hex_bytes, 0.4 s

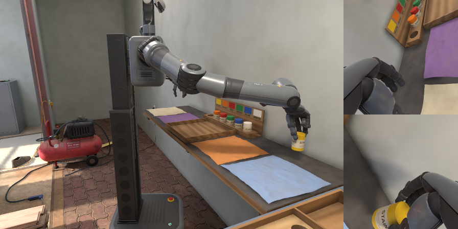R 511 303 818, 15 97 -21, 79 1 61, 36, tips 17 20 123, 26 73 125, 6 72 124, -14 43 56. L 62 282 1722, 5 100 8, -88 1 48, 54, tips 17 -12 124, 27 -82 125, 6 -82 125, -13 -40 67. Base. Camera 1218, 0 25 97, 100 1 0

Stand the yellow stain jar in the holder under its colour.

A2D7E057778E7FC672C6380080080080080080080080080080080080080080080080080080070C800800800800800800800800800800800800800800800
